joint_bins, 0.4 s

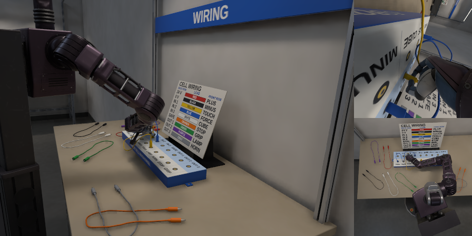R joints 50 30 -100 93 -31 -49 32, 535 -37 63, 83 -29 -47, 33 94 0, 2, tips 15 28 90, 15 47 92, 6 38 52, -8 36 47, -18 35 43. Torso joints 780. Base. Camera -324 -991 481, 71 66 -25, 68 -73 3

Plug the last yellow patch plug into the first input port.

132 134 125 159 139 106 114 44 127 116 130 126 141 130 128 127 131 128 128 130 128 128 129 129 128 128 128
